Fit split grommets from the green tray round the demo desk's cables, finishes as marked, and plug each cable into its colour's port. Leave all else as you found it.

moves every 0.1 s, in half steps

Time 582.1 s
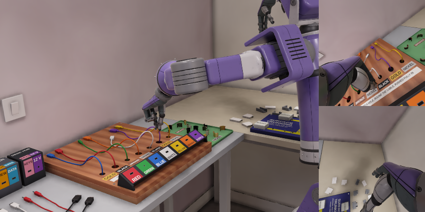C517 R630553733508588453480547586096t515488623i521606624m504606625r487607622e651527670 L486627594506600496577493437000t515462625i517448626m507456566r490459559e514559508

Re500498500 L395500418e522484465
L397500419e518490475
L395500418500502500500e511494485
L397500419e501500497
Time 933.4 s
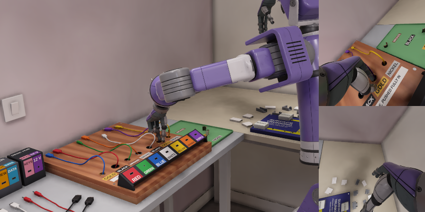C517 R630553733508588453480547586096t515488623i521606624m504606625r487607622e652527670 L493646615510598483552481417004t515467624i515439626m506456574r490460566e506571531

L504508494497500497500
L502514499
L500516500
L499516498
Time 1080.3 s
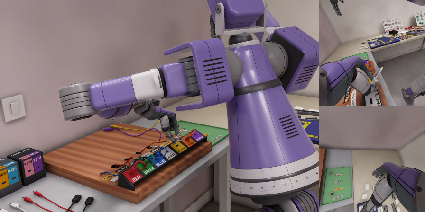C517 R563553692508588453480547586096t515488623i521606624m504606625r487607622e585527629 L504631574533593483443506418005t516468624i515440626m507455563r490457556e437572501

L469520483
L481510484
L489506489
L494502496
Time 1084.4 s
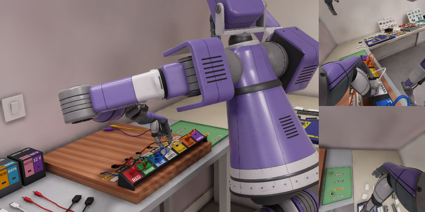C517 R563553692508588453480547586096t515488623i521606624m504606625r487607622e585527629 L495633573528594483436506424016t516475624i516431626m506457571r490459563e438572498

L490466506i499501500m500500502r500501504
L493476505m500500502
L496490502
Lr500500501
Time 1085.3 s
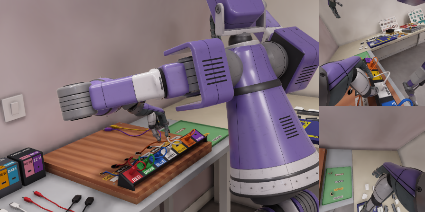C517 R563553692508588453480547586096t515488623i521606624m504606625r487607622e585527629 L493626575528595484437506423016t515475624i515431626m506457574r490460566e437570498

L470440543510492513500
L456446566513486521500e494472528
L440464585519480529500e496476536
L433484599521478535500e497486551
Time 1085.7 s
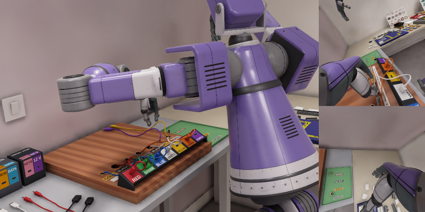C517 R563553691508588453480547586096t515488623i521606624m504606625r487607622e585527629 L483616589514599496444504417016t515475624i515431626m506457574r490460566e436565503

L431502604520476539500e499492561
L429512607519474542500
L428510610519474542500
L429514607517476541500
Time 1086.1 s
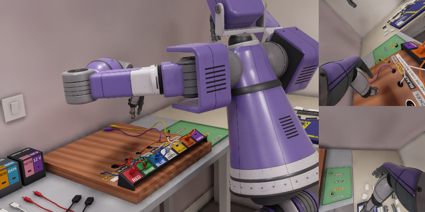C517 R563553692508588453480547586096t515488623i521606624m504606625r487607622e585527629 L465617616481598511461502408016t515475624i515431626m506457574r490460566e438565522

L431518606513476542500
L434526603510476539500e525514587
L438536595510480535500e530518583
L443544586508484529500
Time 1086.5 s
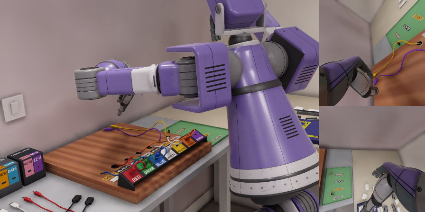C517 R563553692508588453480547586096t515488623i521606624m504606625r487607622e585527629 L452621635456589512475501403016t515475624i515431626m506457574r490460566e442567536

L449552575505488524500
L452556572504490520500
L455560568502490516500
L457558563502492516500
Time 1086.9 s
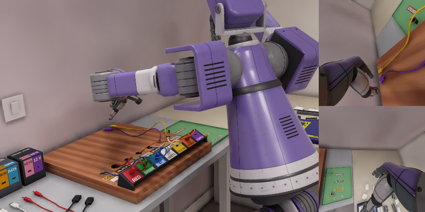C517 R563553692508588453480547586096t515488623i521606624m504606625r487607622e585527629 L441632651443582510483500401016t515475624i515431626m506457574r490460566e452574551

L463552556502492514500
L473538539500494511500
L484524524500498506500
L493516509502500504500
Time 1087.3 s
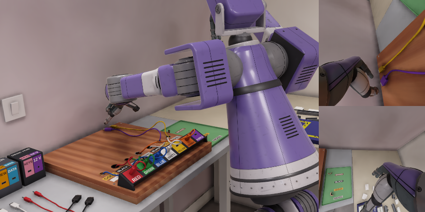C517 R563553692508588453480547586096t515488623i521606624m504606625r487607622e585527629 L434639660437577508487500401016t515475624i515431626m506457574r490460566e462579561

hold
hold
hold
hold
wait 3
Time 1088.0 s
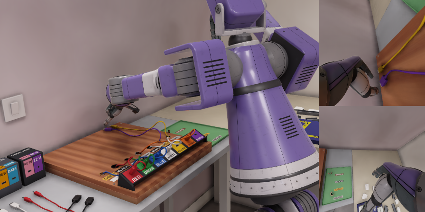C517 R563553692508588453480547586096t515488623i521606624m504606625r487607622e585527629 L434640661436577508487500401016t515475624i515431626m506457574r490460566e463580562

L499506498
L500514500
L500524500
L502530499
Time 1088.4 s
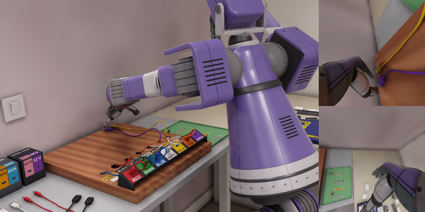C517 R563553692508588453480547586096t515488623i521606624m504606625r487607622e585527629 L434643661436577508487500401016t515475624i515431626m506457574r490460566e464582562

L500530500
L501524502
L500518500
L500510500
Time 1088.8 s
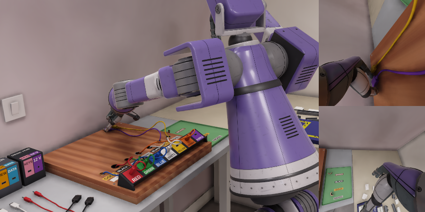C517 R563553692508588453480547586096t515488623i521606624m504606625r487607622e585527629 L434648661436577508487500401016t515475624i515431626m506457574r490460566e467585563

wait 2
Lt500501500
hold
Lt500497500i500504500
Lt500495500i500506500
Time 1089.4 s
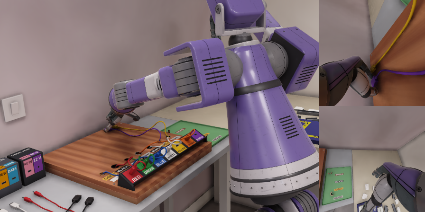C517 R563553692508588453480547586096t515488623i521606624m504606625r487607622e585527629 L434649661436577509487500401015t514474624i515432626m506457574r490460566e467585563

Li500506500
Lt501495500i501507500
Lt501496500i501508499
Lt500496500i501509499
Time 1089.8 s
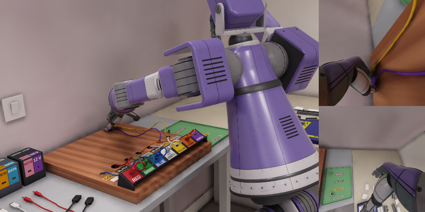C517 R563553692508588453480547586096t515488623i521606624m504606625r487607622e585527629 L434649661436577509487501401008t515470625i515437626m506457574r490460566e467585563

Lt501495499i502509498
Lt502483494i503519493m500500498r500500497
Lt503473489i505528487m500500497
Lt504470487i506530486m500500497r500500497
Lm500500497r500500497
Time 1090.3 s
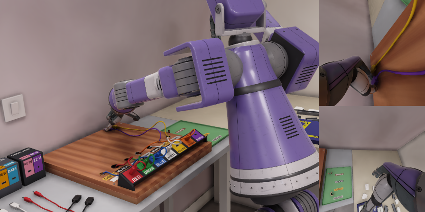C517 R563553692508588453480547586096t515488623i521606624m504606625r487607622e585527629 L434648661436577509487501401006t515468624i516439626m506457571r490460563e467585563

Li505530486m500500497r500500497
Lt503471488m500500497r500500497
hold
L499502498m500500497r500499497
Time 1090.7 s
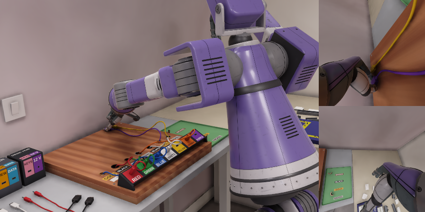C517 R563553692508588453480547586096t515488623i521606624m504606625r487607622e585527629 L434649661436577509487501401006t515468624i516439626m506457568r490460560e467585563

L501494497e496490500
L504484494t504471488m500500497r500499498e487484495
L508466492t504474490i505527488m500500497r500499498e475478487
L511458491t503482494i503519493m500499498
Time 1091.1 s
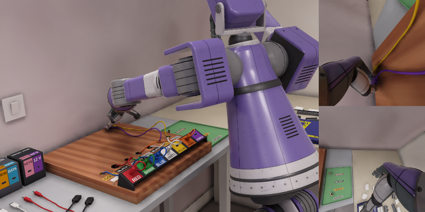C517 R563553692508588453480547586096t515488623i521606624m504606625r487607622e585527629 L435645660436577508487500401006t515468624i515439626m506456564r490458557e464582562

L508460494t502486496i503515495m500499498r500499499
L505474496m500499499
L503488497i502515495
hold
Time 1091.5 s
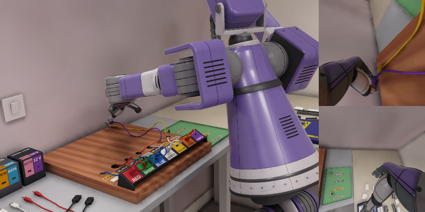C517 R563553692508588453480547586096t515488623i521606624m504606625r487607622e585527629 L436639659436577508487500401007t515469624i516439626m506455562r490457556e460579559

hold
hold
L511492495498502496500
L524480486499504492500
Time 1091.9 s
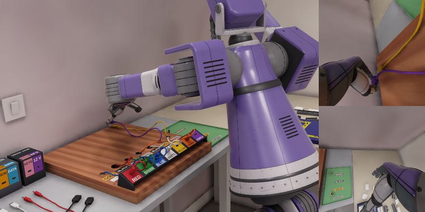C517 R563553692508588453480547586096t515488623i521606624m504606625r487607622e585527629 L437638658437577508487500401008t515470624i516439626m507455562r490457556e460579559

L544458471498506486500
L562442457497510477500
L580432448495514472500t502482494i502518494e453456450
L590432441493516468500t503479493i503520492e459456452
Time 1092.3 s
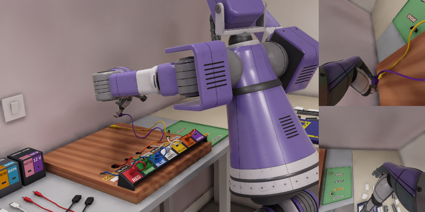C517 R563553691508588453480547586096t515488623i521606624m504606625r487607622e585527629 L450627650450586511479501402007t515469624i515439626m507455562r490457556e451572550

L597442436490516465500t503476492i504523491e466466455
L602456432488518461500t503474490i505526489e474478459
L605468431488520460500t503471488i505528487e480488463
L607480430485520459500t504470487i506530486e485496469
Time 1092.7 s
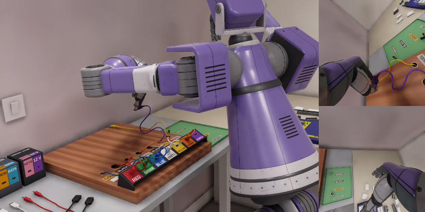C517 R563553692508588453480547586096t515488623i521606624m504606625r487607622e585527629 L473617636475596510467501406007t515469624i516439626m507455562r490457556e444567541

L610488431482520457500e491504478
L611486433482520457500e493508483
L607486434481520458500e496510491
L606490432479520459500e501516497
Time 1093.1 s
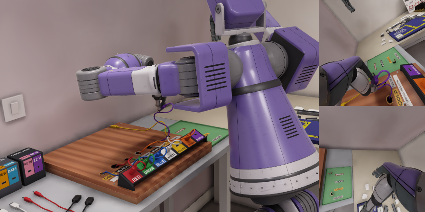C517 R563553692508588453480547586096t515488623i521606624m504606625r487607622e585527629 L497615620505600499454501411006t516468624i515439626m507455562r490457556e443568537

L609492433478520462500e503520503
L604502438480518467500t503471488e508524508
L591526447486514476500e510532509
L571546458492508486500
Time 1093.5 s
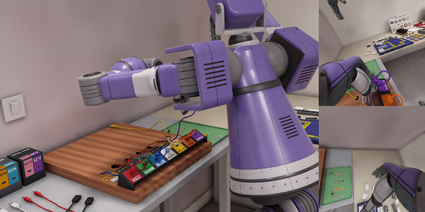C517 R563553692508588453480547586096t515488623i521606624m504606625r487607622e585527629 L521617605527595483442502418006t516468624i515439626m507455562r490457556e445575538

L554566469t502474490i505527488
L535568486498500496500t501482494i503519493
L515564509499500498500t501486496i502515495
L500554526
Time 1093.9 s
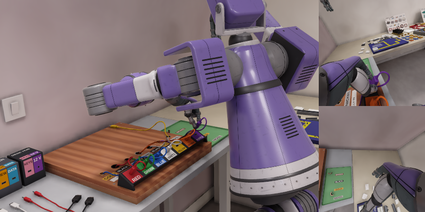C517 R563553691508588453480547586096t515488623i521606624m504606625r487607622e585527629 L527629603529594481442502419007t515469624i515439626m507455562r490457556e447581539

L502536532
L509520531t502482494i503518494
L510510524t503479493i504520493
L506506515t502485495i503515495
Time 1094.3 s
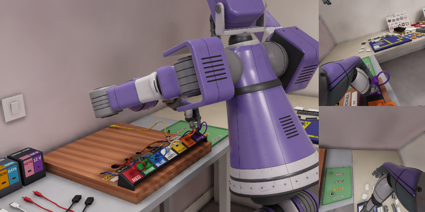C517 R563553692508588453480547586096t515488623i521606624m504606625r487607622e585527629 L529635609529594481442502419007t515469624i516439626m507455562r490457556e450585544

Li502515495
L501500502
Lt502485496
hold
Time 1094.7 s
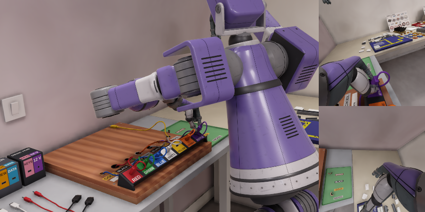C517 R563553692508588453480547586096t515488623i521606624m504606625r487607622e585527629 L529635610529594481442502419007t515469624i516439626m507455562r490457556e451585544

hold
L501500502
L502500506499498498500
L504502509498496496500
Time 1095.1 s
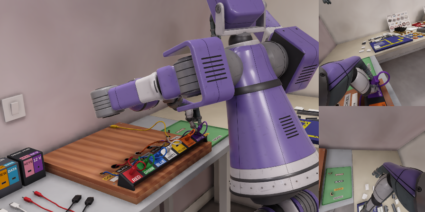C517 R563553692508588453480547586096t515488623i521606624m504606625r487607622e585527629 L529635611530594481442502418007t515469624i516439626m507455562r490457556e451585545

L505502511497496497500
L501504508
L496506502
L493506494e492496492
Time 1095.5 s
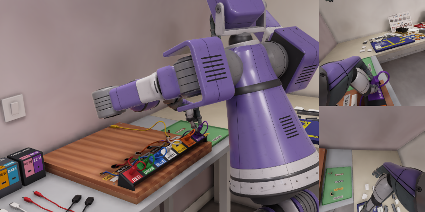C517 R563553692508588453480547586096t515488623i521606624m504606625r487607622e585527629 L530636612531593480444502417007t516469624i516439626m507455562r490457556e452586545

L488504487t502484495i502516495
L488502486t502481494i503519493
L488502486t502478492i503522491
L488502486t502475491i503525490
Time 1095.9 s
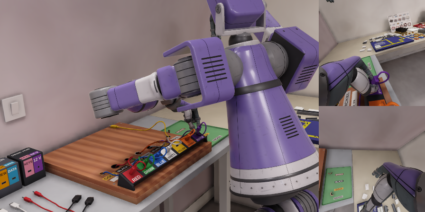C517 R563553692508588453480547586096t515488623i521606624m504606625r487607622e585527629 L527636609531593481444502417007t516469624i516439626m507455562r490457556e450585543

L488502487t503472489i505527488
L498498494t502480493i500521492
L506498504t506487496i495515494
L511496511t507486496i501515495
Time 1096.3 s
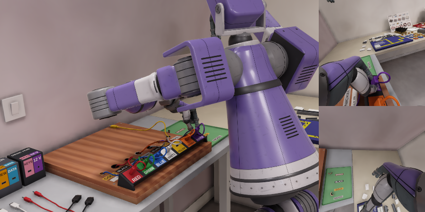C517 R563553691508588453480547586096t515488623i521606624m504606625r487607622e585527629 L527636608531593480444502417007t515469624i515439626m507455562r490457556e449585542

L512496513t504485495i502514495
L508496510t501484495
L504498505
hold
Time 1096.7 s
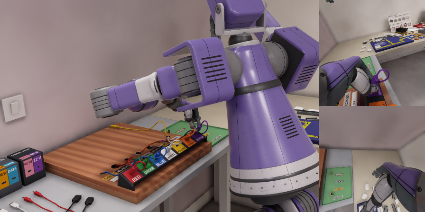C517 R563553692508588453480547586096t515488623i521606624m504606625r487607622e585527629 L528635610531593480444502417007t517469624i515439626m507455562r490457556e451585544

L502500499
hold
Lt500485495
hold
L502496499
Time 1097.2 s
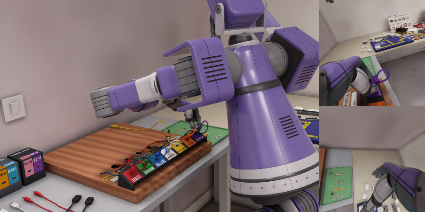C517 R563553692508588453480547586096t515488623i521606624m504606625r487607622e585527629 L529635610531593480444502417007t517469624i515438626m507455562r490457556e451585544

L504490498502504499500
L508482494503508501500
L512478493501510502500t500486496i503515495
L517480504501510502500
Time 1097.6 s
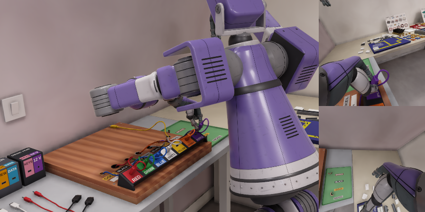C517 R563553692508588453480547586096t515488623i521606624m504606625r487607622e585527629 L530632609530593480440502420007t517469624i515438626m507455562r490457556e451583545

L521486513503508501500
L517496521
L513506525
L506514519
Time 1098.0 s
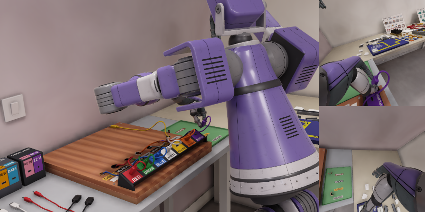C517 R563553692508588453480547586096t515488623i521606624m504606625r487607622e585527629 L534631613529594480437502422007t516469624i516438626m507455562r490457556e454583550

L498516512
L494514507
L497508503
hold
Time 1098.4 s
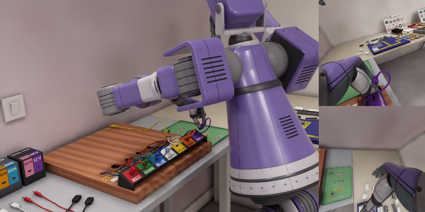C517 R563553692508588453480547586096t515488623i521606624m504606625r487607622e585527629 L533634615529594480437503422007t516469624i516438626m507455562r490457556e455585550

hold
hold
L498502501
L496506502
L494510502e500498500
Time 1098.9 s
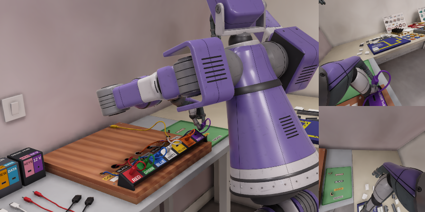C517 R563553692508588453480547586096t515488623i521606624m504606625r487607622e585527629 L533634615529594480437503422007t516469624i516438626m507455562r490457556e455585550

L492512501
L487510495
L486506486
L483502481
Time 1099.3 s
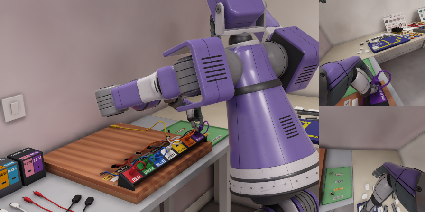C517 R563553692508588453480547586096t515488623i521606624m504606625r487607622e585527629 L530636614529594480437503422007t516469624i516438626m507455562r490457556e454585548

L485500478
L485500480
L485500480
L483502481
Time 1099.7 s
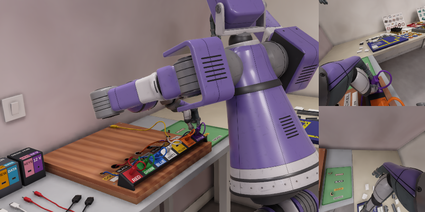C517 R563553692508588453480547586096t515488623i521606624m504606625r487607622e585527629 L527636609529594480437503422007t516469624i516438626m507455562r490457556e451585544

L487500484
L497498497
L510498509
L515498515
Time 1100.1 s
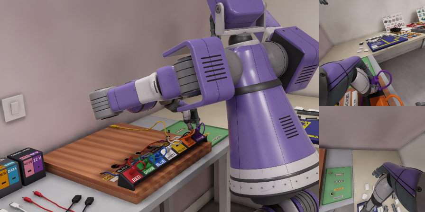C517 R563553692508588453480547586096t515488623i521606624m504606625r487607622e585527629 L527636609529594480437503422007t516469624i516438626m507455562r490457556e450585543

L512498514
L508496510
L504498505
hold
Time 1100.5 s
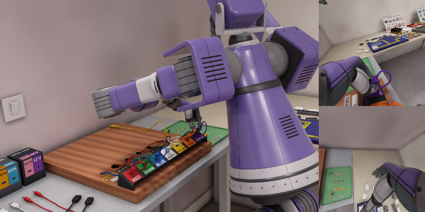C517 R563553692508588453480547586096t515488623i521606624m504606625r487607622e585527629 L529636611529594480437503422007t516469624i516438626m507455562r490457556e452585545

L500500500
hold
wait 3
L497500497507502495500
L495500493511504489500
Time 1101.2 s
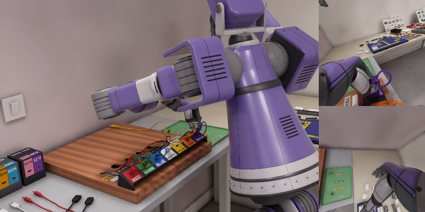C517 R563553692508588453480547586096t515488623i521606624m504606625r487607622e585527629 L528636611531594483436507423007t516469624i516438626m507455562r490457556e451586544

L495502493511504489500
L497504497510504492500
L498506501
L497506503502502499500
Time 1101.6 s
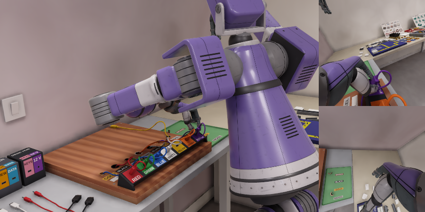C517 R563553692508588453480547586096t515488623i521606624m504606625r487607622e585527629 L528636610535593487435514425007t516469624i516438626m507455562r490457556e450589540

L499506503
L499506503498500501500
L500506504493498505500e502488514
L498506505490496508500
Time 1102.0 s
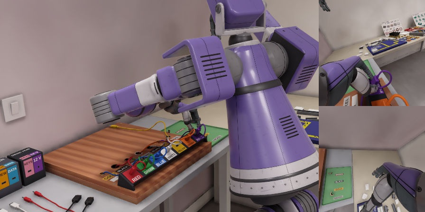C517 R563553691508588453480547586096t515488623i521606624m504606625r487607622e585527629 L528637611533593484435510425007t516469624i516439626m507455562r490457556e451588542

L498508505492496508500t502482494i502518494
L498510505493498505500t501479493i502521493
L495512504496500502500t501477492i503523491
L493514503502502499500t500475490i505527489
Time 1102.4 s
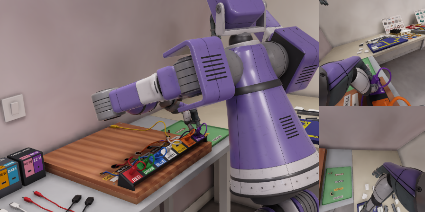C517 R563553691508588453480547586096t515488623i521606624m504606625r487607622e585527629 L527638612531593481436506424006t518468624i515438626m507455562r490457556e452587544

L493514503504502498500t500473489i506530487
L494512502504502498500t500472488i506532485
hold
L500500500t500471488
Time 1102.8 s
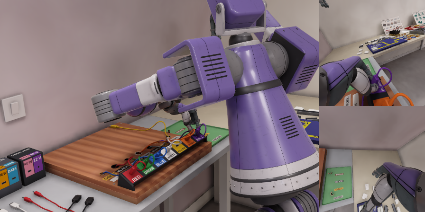C517 R563553691508588453480547586096t515488623i521606624m504606625r487607622e585527629 L527639612532593483435509425006t519468624i516439626m507455562r490457556e452588543

hold
hold
hold
hold
